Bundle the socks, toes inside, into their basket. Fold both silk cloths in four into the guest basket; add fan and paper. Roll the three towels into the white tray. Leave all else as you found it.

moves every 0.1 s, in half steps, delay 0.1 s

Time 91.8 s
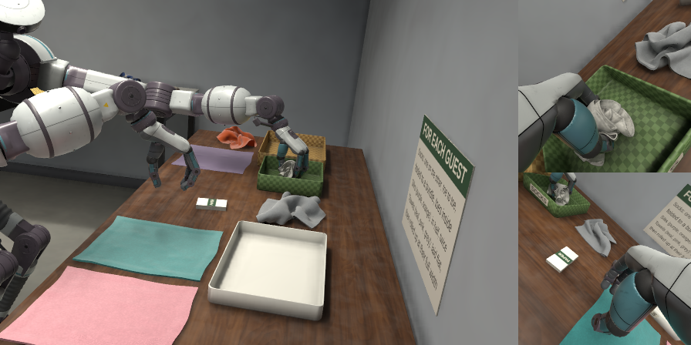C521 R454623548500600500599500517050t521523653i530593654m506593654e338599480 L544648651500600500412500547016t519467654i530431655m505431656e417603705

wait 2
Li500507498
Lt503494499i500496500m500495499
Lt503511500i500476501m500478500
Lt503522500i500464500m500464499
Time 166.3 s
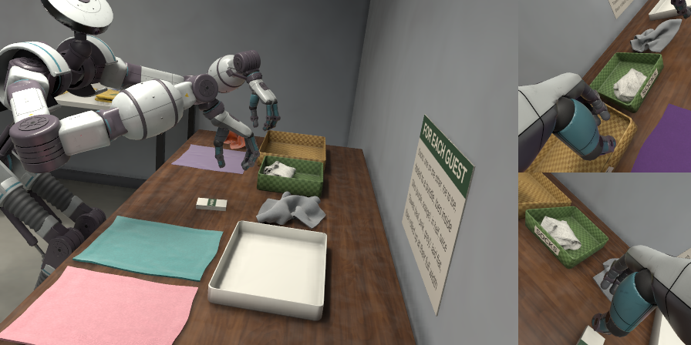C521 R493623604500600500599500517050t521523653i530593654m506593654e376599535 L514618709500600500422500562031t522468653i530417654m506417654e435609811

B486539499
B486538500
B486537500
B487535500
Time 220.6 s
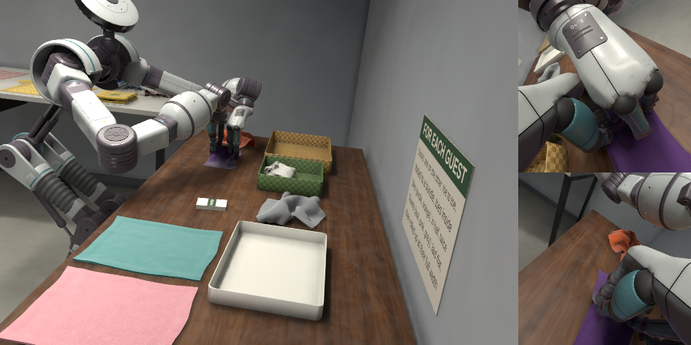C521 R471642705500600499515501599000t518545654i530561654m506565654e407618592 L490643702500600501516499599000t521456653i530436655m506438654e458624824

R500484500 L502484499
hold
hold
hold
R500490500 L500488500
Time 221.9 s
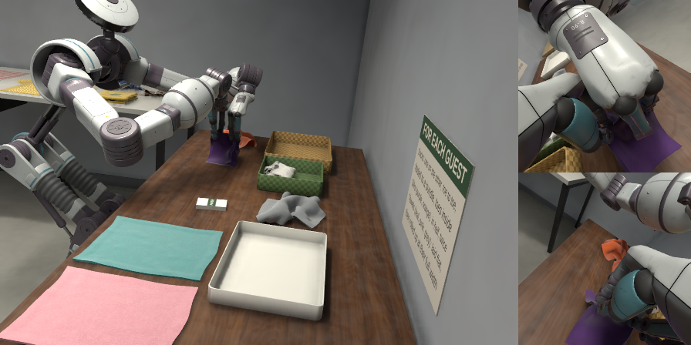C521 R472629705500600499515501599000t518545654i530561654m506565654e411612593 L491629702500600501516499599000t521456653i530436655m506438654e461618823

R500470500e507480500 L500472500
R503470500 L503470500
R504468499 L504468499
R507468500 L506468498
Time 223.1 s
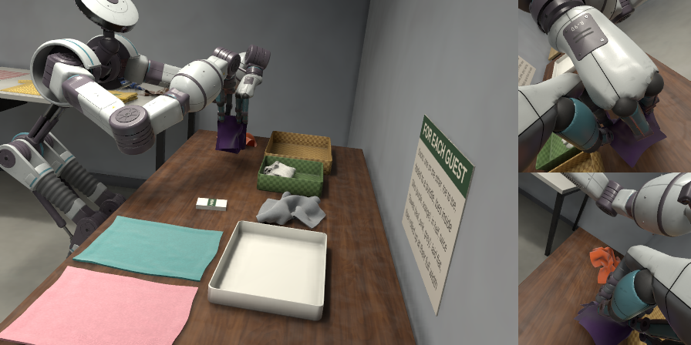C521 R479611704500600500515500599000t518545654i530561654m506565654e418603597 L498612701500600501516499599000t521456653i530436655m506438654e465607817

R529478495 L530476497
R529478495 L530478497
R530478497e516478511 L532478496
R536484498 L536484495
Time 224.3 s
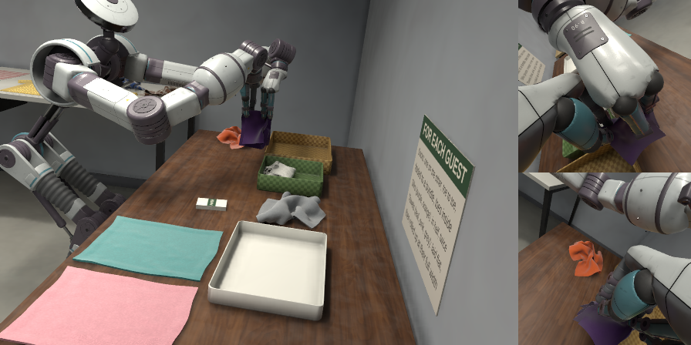C521 R503605702500600500515500599000t518545654i530560654m506565654e429598607 L522605699500600501516499599000t521456653i530436655m506438654e470598804

R543496497 L542496496
R540498497 L540500497
R539500498 L539500495
R538502496e512490516 L540502497
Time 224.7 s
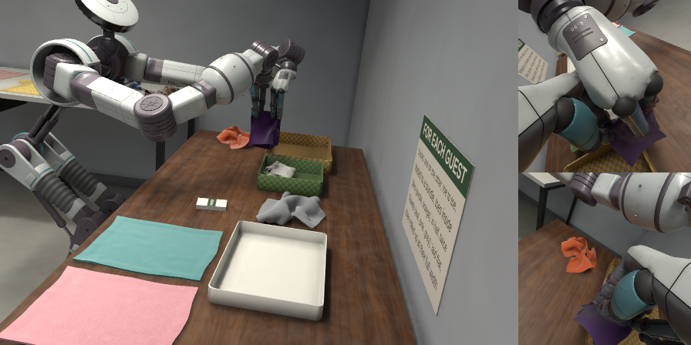C521 R511604701500600500515500599000t518545654i530560654m506565654e432596612 L530605698499600501516499599000t521456653i530436655m506438654e471595798

R538504496e512488516 L539502495
R539504495 L539504498
R540502497 L538502496
R539502498 L539502495
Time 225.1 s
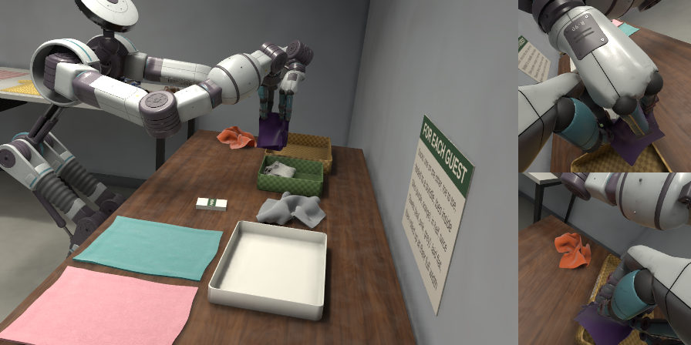C521 R519605700500600500515500599000t518545654i530560654m506565654e435595616 L538605697499600501516499599000t521456653i530436655m506438654e471592792

R538502496 L540502497
R538502496 L538502496
R538502496 L536504498
R530510497 L530510497
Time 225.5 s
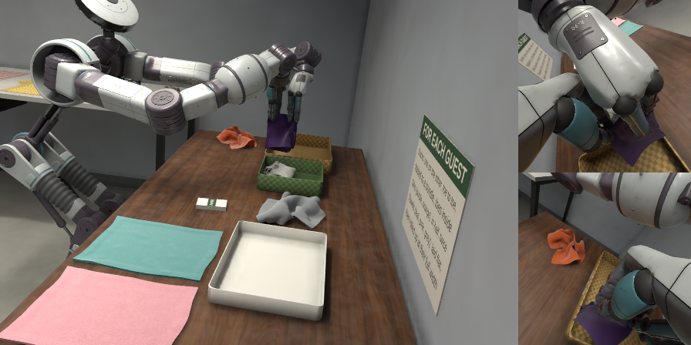C521 R527605699500600500515500599000t518545654i530560654m506565654e439593621 L546606696499600501516499599000t521456653i530436655m506438654e472588785

R522518499 L523516497
R519520498 L519520498
R517520499 L517520499
R517520499 L518520501
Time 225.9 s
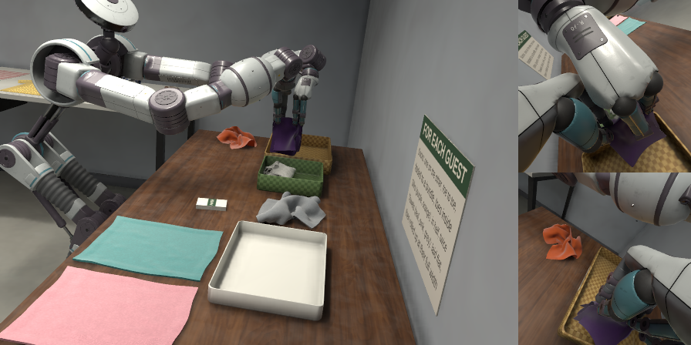C521 R531608699500600500515500599000t518545654i530560654m506565654e440594623 L550609696500600501516499599000t521456653i530436655m506438654e472587781

R516520501 L517518499
R510512500 L512512499
Le500496500
Re499492496
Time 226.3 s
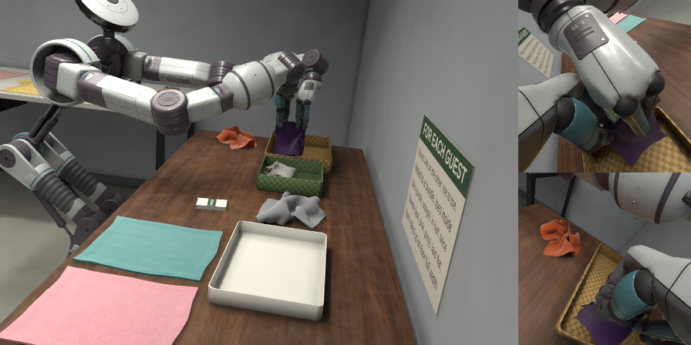C521 R534612699500600500515500599000t518545654i530560654m506565654e441595625 L553612696500600501516499599000t521456653i530436655m506438654e472587778

R500498500
hold
hold
hold
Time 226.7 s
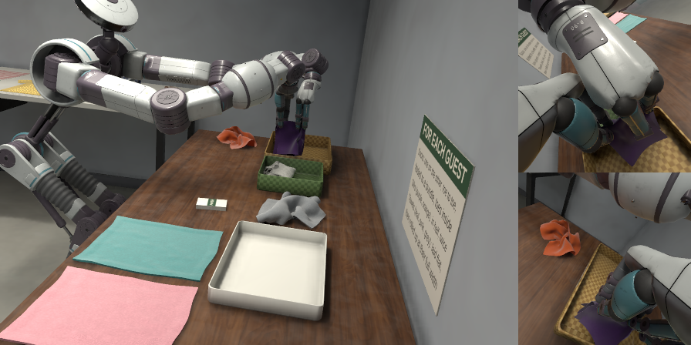C521 R534612699500600500515500599000t518545654i530560654m506565654e441594625 L553612696500600501516499599000t521456653i530436655m506438654e472586779

hold
hold
hold
hold
R499510496 L499510496
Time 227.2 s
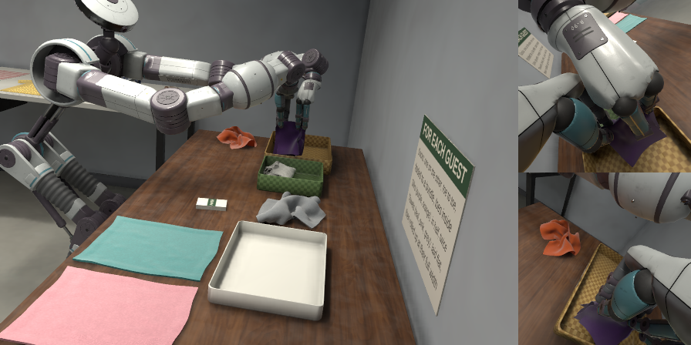C521 R534612699500600500515500599000t518545654i530560654m506565654e441594625 L553612696500600501516499599000t521456653i530436655m506438654e472586779

R497520490 L500520490
R497526487 L499526486
R500524487 L499524486
R498522491 L500522493
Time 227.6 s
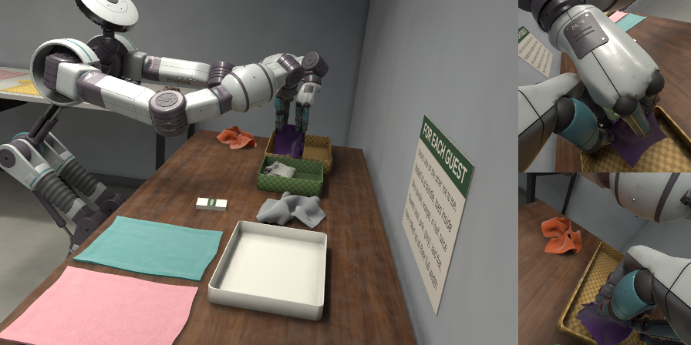C521 R533615697500600500515500599000t518545654i530560654m506565654e440596623 L553615694500600501516499599000t521456653i530436655m506438654e472588778

R499520496 L499520498
R499520498 L500520500
R500520500 L500520500
R500518507498500501500 L502518509497500500500
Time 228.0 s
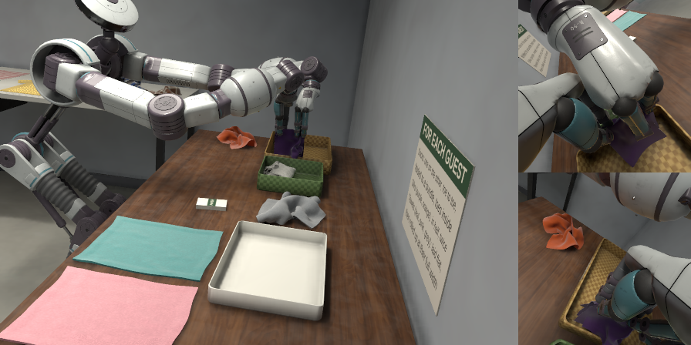C521 R533620696500600500515500599000t518545654i530560654m506565654e439599623 L552620693500600501516499599000t521456653i530436655m506438654e471591778

R503514518496500501500 L503512520496500501500
R503510528493500500500 L503510528494500502500
R504508532 L503510528494500502500
R503508528496500501500 L505512526496500501500
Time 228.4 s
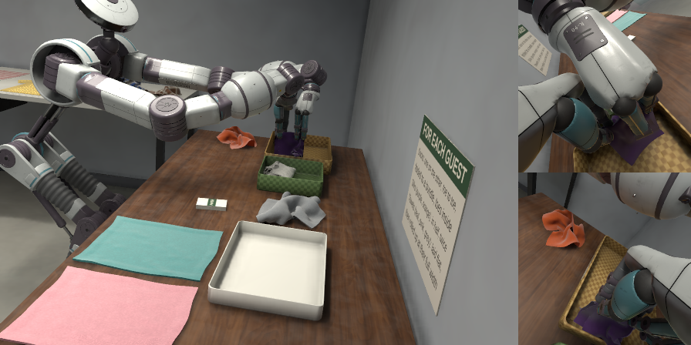C521 R534623700500600496515504599000t518545654i530560654m506565654e441599626 L553623697499600498516502599000t521456653i530436655m506438654e471595782

R504510525496500501500 L505510526496500501500
R504512525496500501500 L504512525496500501500
R504512525496500501500e509492516 L505512526496500501500e498510527
R504512525494500499500 L504512525496500501500e498510527
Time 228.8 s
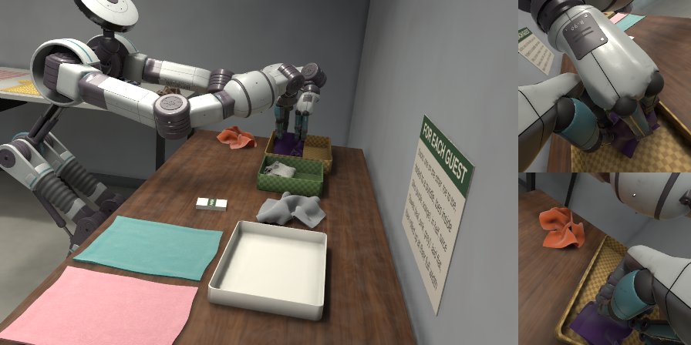C521 R535625705499600494515506599000t518545654i530560654m506565654e443599630 L554625702499600495515505599000t521456653i530436655m506438654e471598787

R504510525494500499500 L505512524494500499500e498510524
R504514525496500501500 L505512524494500499500
R504512522496500501500 L504512525494500502500
R503514523496500501500 L503514523494500502500
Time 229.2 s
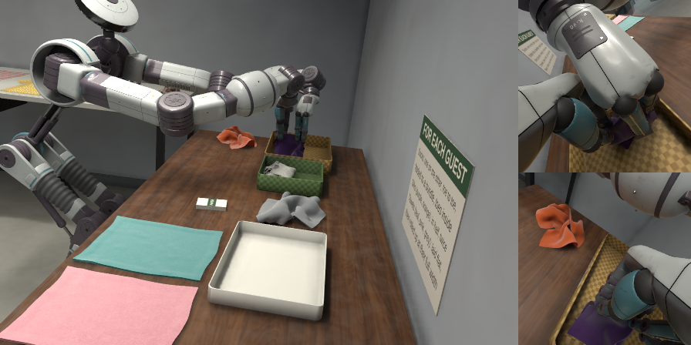C521 R535627709499600490515510598000t518545654i530560654m506565654e444598633 L555627706499600492515508598000t521456653i530436655m506438654e471599791

R503512523496500501500 L504514525496500501500
R504512525496500501500 L504512525496500501500
R504512525494500499500 L504512525496500501500
R504512525494500499500 L504514522496500501500
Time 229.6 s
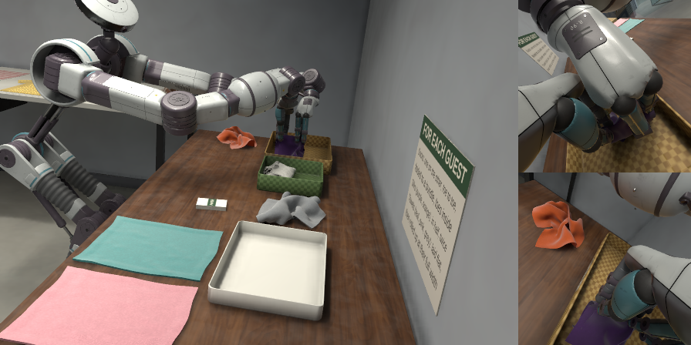C521 R536630715498599487515513598000t518545654i530560654m506565654e446598638 L555630712498599488515512598000t521456653i530436655m506438654e470603795

R503514523496500501500 L504514522496500501500
R503514523496500501500 L503516523496500501500
R503516523496500501500 L504516525496500501500m501504499
R504516525494500499500 L504516522496500501500
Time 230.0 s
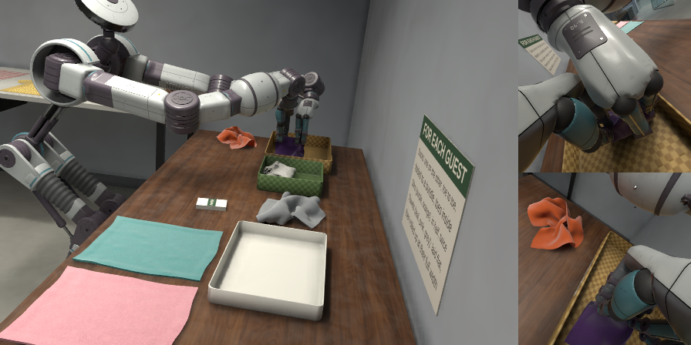C521 R537632718497599484515516597000t518545654i530560654m506565654e448598642 L556633716498599485515515598000t521456653i530436655m506438654e469605798

R503516523494500499500 L504516522496500501500
R503514523496500501500 L503516523496500501500
R503514523496500501500 L504516525496500501500i499511496
R504516522496500501500 L504514525494500502500
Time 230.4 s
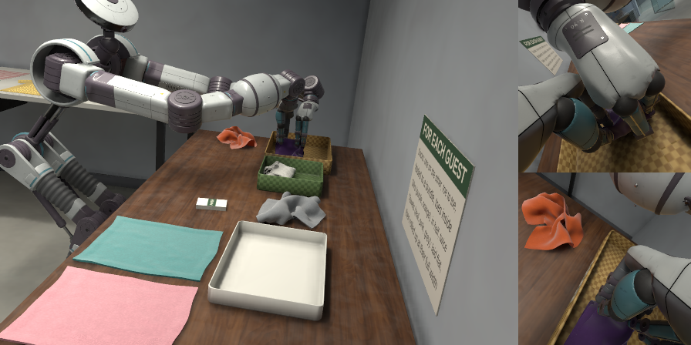C521 R537635723497598480515520597000t518545654i530560654m506565654e449598646 L557636720497598482515518597000t521456653i530436655m506438654e468608801

R504516522494500499500 L504516522494500502500
R503516523496500501500 L504516522496500501500m500504498
R503514523496500501500 L504516522496500501500
R504516522496500501500 L504516525494500499500
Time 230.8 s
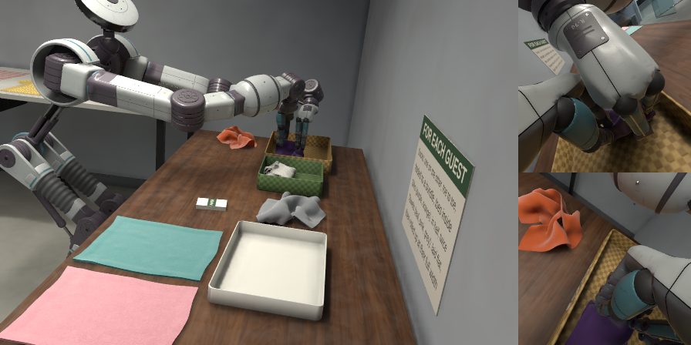C521 R538639728496597477515524596000t518545654i530560654m506565654e451598653 L557640725496597478515523596000t521456653i530436655m506438654e467611803

R504516525494500499500e508492524 L503516523496500501500
R503516523494500499500 L504516525496500501500e497506515
R503514523494500499500 L504516522496500501500e497504512
R503516523496500501500 L505516524496500501500e494506509
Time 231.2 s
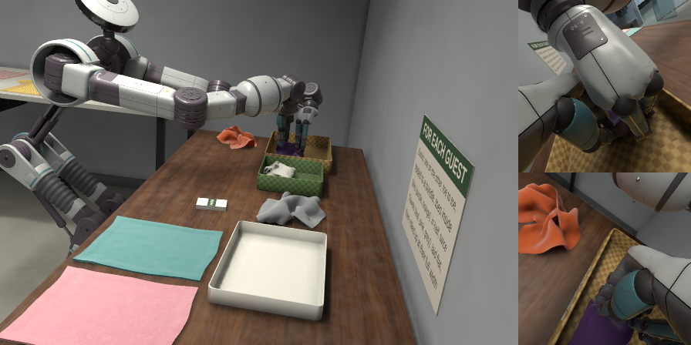C521 R539642733496596473515527595000t518545654i530560654m506565654e452597658 L558643730496597474515526595000t521456653i530436655m506438654e466613806

R503516523496500501500 L504516522496500501500e495508506
R504516522496500501500 L504518525496500501500e496508511
R503514523496500501500 L503516520496500501500
R501510514 L501510514
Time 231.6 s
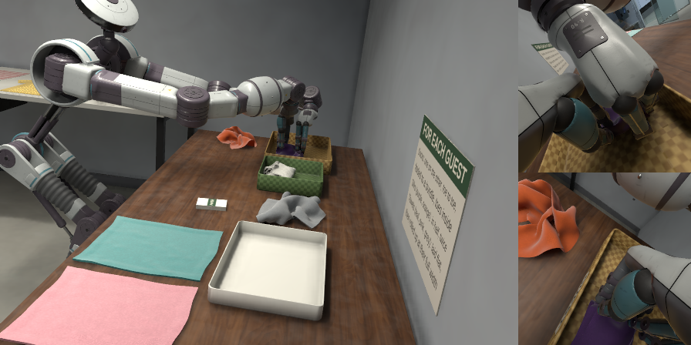C521 R540645737495595470514530594000t518545654i530560654m506565654e453597664 L559646734495596471515529594000t521456653i530436655m506438654e466614808

L501502504
L500500500
hold
hold
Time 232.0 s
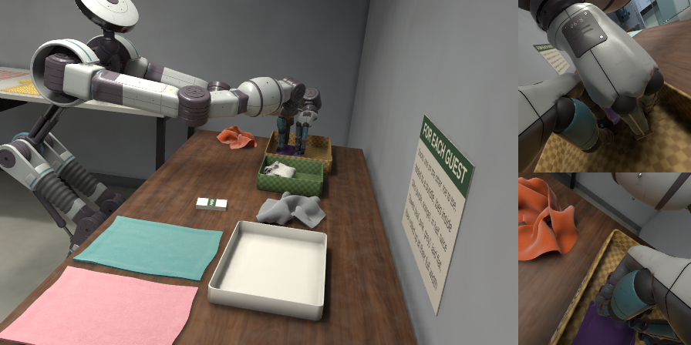C521 R540646739495595469515531594000t518545654i530560654m506565654e454597665 L559647735495595470515530594000t521456653i530436655m506438654e465615808

hold
R501502502 L501502502
R501504502 L501504502
R500506503 L501506502
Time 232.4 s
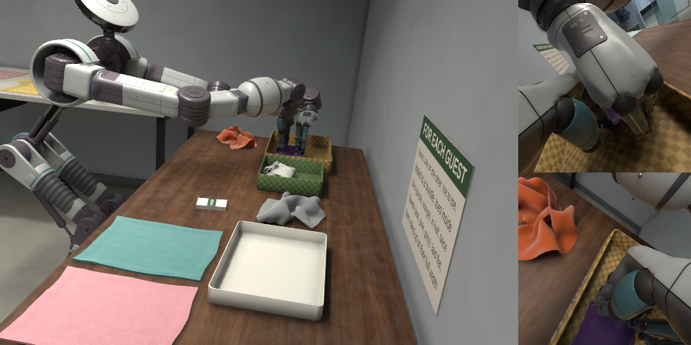C521 R540646739495595469514531594000t518545654i530560654m506565654e454597665 L559647736495595470515530594000t521456653i530436655m506438654e465615808

R500506503 L500506503
hold
L501502502
hold
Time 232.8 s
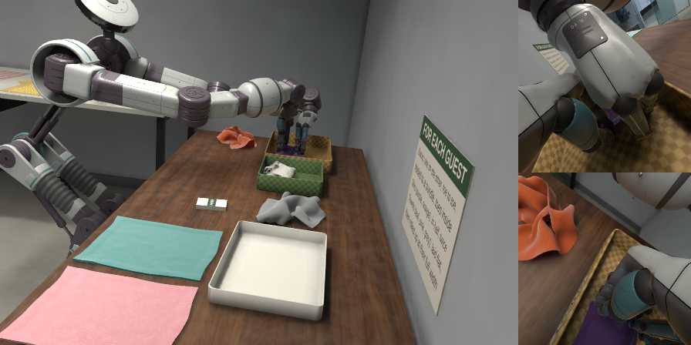C521 R540647739495595469514531594000t518545654i530560654m506565654e454598666 L559648736495595470515530594000t521456653i530436655m506438654e465615808

hold
Lm500503498
Rt504514496i499497499m500500499 Lt501490497i500505498m500498499
Rt503501498i500510501m500509500 Lt500500499i500492500m500489500
Rt503492499i500518501m500514500 Lt500508500i500485501m500487500
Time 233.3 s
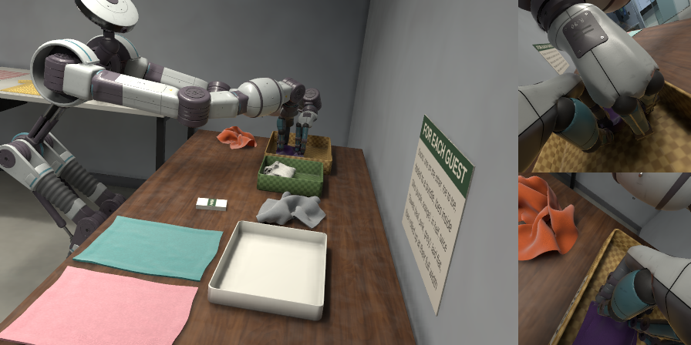C521 R540647739495595469514531594000t518545654i530562655m506565654e454598665 L559648736495595470515530594000t521456653i530436655m506437654e465615808

Rt503488500i500518501m500515501 Lt500510501i500487499m500484501
Ri500515500m500509501 Lt500509501i500488499m500488501
Rt500495500i500505499 Lt500504500i500495499m500494500
Lt500501500m500499500
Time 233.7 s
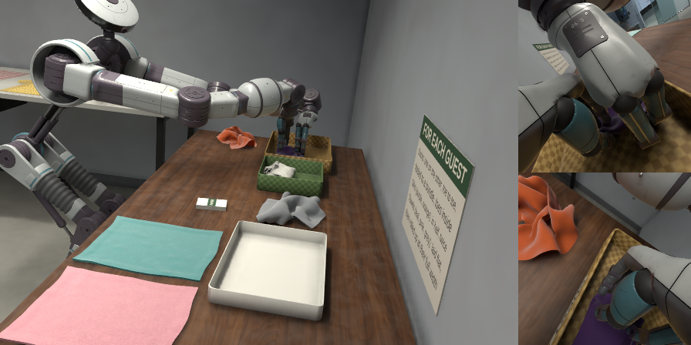C521 R540647739495595469515531594025t521536654i530581655m506581655e454598665 L559648736495595470515530594024t521464653i530421654m506419655e465615808

hold
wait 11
R500496503 L500496503
R502492506 L500490507
R502488509 L502488509
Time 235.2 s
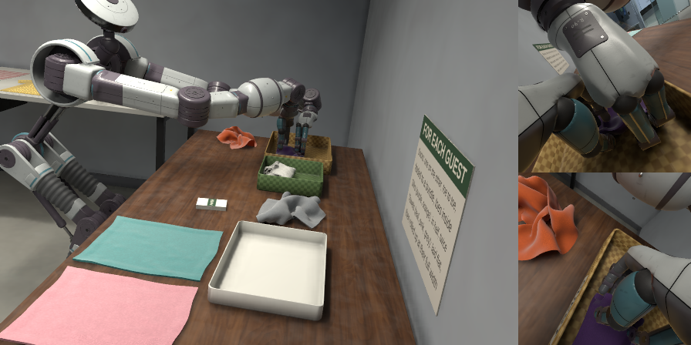C521 R540647739495595469515531594025t521535653i530580654m506581655e454598666 L559648736495595470515530594025t521465653i530419654m506420654e465615808

R502488509 L502488509
R502488509 L502490509
R502490509 L502490509
R500490510 L502490509
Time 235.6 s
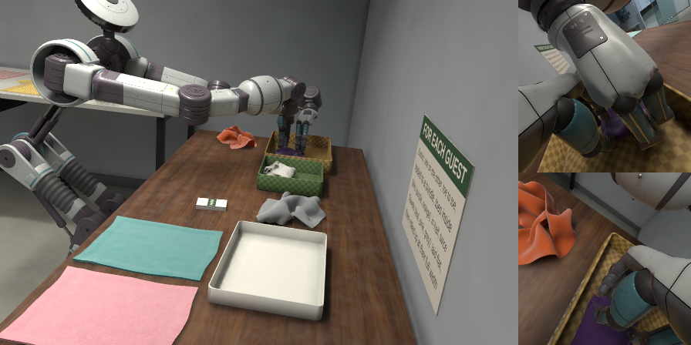C521 R540645741495595469515531594025t521535653i530580654m506581655e454596667 L560645738495595470515530594025t521465653i530419654m506420654e466614809

R500488510 L500490507
R500482507502500499500 L500484507502500499500
R501480504504500499500 L501480504504500499500
R502478503507500500500 L501478504507500500500
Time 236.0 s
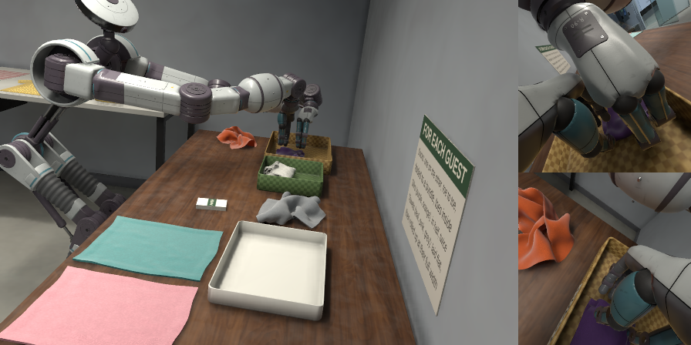C521 R541642743495595470515530594025t521535653i530580654m506581655e454595669 L560642740496596471515529594025t521465653i530419654m506420654e466612810

R501478504507500500500 L500478503509500498500
R501478504509500498500 L501478504509500498500
R501478504509500498500 L501478504507500500500
R501480504507500500500 L501478504507500500500
